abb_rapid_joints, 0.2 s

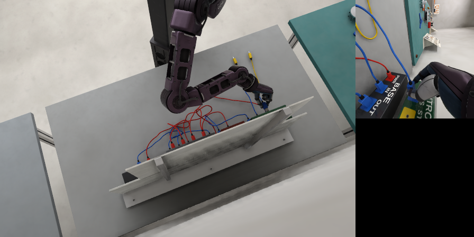R joints 18 58 -53 128 -3 -58 10, 446 -204 1002, 54 -46 -70, 65 76 1, 4, tips 13 27 105, 14 51 106, 5 38 52, -9 36 47, -18 35 43. Torso joints 825. Base. Camera 337 -712 2058, -16 26 -95, 87 48 -2
MoveAbsJ [18.1,58.4,-52.7,128.3,-3.3,-57.8,10.2], vmax, fine, tool0;
g_MoveTo 4.4;
Set_thumb [13.4,27.5,104.7];
Set_index [13.8,50.8,105.8];
Set_middle [5.4,38.1,52.2];
Set_ring [-8.8,35.7,47.1];
Set_little [-18.3,35.3,42.9];
Set_torso [825.1];
Set_base [0.0,0.0,0.0];

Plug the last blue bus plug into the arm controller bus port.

g_MoveTo 0.0;
Set_thumb [15.3,41.0,100.5];
Set_index [15.5,37.1,100.8];
Set_ring [-8.5,35.5,47.1];
Set_little [-17.9,35.0,43.2];
Set_base [0.2,-0.2,0.0];
